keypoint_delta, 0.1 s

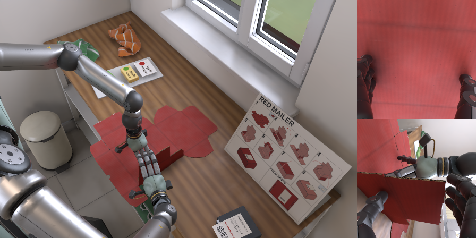R -117 1052 663, -32 20 93, -7 -98 19, 99, tips 0 -59 145, 23 57 147, 0 57 147, -23 58 147. L -171 1161 786, 1 100 -1, -61 1 79, 126, tips 0 82 142, 23 -78 144, 0 -78 144, -23 -78 144. Base. Camera 1176, 0 76 65, 100 0 0

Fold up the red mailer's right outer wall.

R489513522489477510495483490t500501500i500500500m500499500r500500500 L498510502501502497501497497t500495502i500501500m500501500r500502501
